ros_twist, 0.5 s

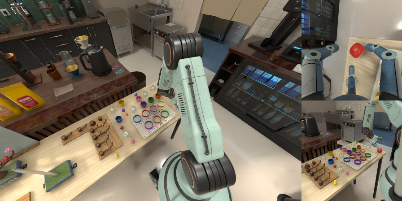R 327 -313 83, -28 -61 -75, 31 68 -67, 76, tips 0 -44 147, 40 23 147, -40 23 147. Base. Camera 35 169 754, 52 -34 -78, -54 -84 0

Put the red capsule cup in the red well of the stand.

twist: {linear: {x: -0.018, y: -0.035, z: 0.002}, angular: {x: 0.62, y: -0.28, z: 0.00}}
gripper: {position: 0.077}
thumb: {thumb_x: 0.000, thumb_y: 0.000, thumb_z: 0.000}
index: {index_x: 0.000, index_y: 0.000, index_z: 0.000}
middle: {middle_x: 0.000, middle_y: 0.000, middle_z: 0.000}
cmd_vel: {linear: {x: 0.000, y: 0.000}, angular: {z: 0.000}}
